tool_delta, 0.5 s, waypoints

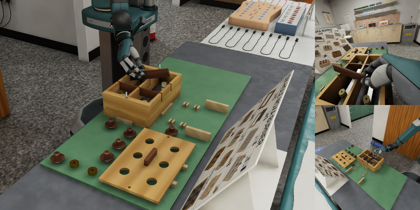R -39 557 1098, 65 66 -38, -51 0 -86, 1, tips 16 40 124, 23 55 126, 6 56 125. Base. Camera 664, 2 53 85, 100 -3 0

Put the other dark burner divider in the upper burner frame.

R497499505500501500499t501508497i499494498m500497499 B500500500
